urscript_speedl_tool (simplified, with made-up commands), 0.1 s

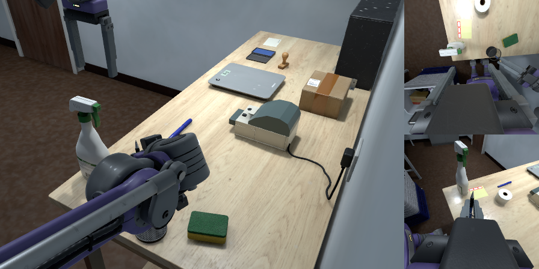R -124 460 549, -42 56 72, 86 0 50, 8. L -218 304 655, 0 100 0, 87 0 -49, 80. Camera 692, 1 59 81, 100 -2 0

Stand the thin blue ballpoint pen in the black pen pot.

right: speedl(in_tool([-0.024, 0.000, 0.017, 0.00, 0.00, 0.00]), a=5)
right: rq_move(255)
left: speedl(in_tool([0.000, 0.000, 0.000, 0.00, 0.00, 0.00]), a=5)
left: rq_move(0)
